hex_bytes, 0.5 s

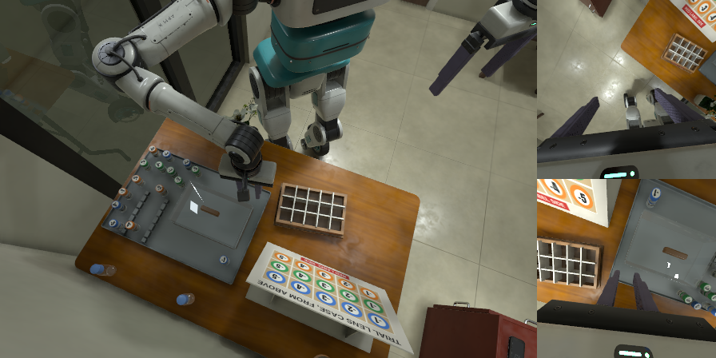R -45 744 255, 0 100 -4, -98 0 19, 32. L 424 472 423, 0 100 0, -93 0 -38, 128. Base. Camera 852, 1 93 37, 100 -1 0

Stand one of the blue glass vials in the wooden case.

A20D3C81A80E84F7FCC0C800800800800800800000800800800
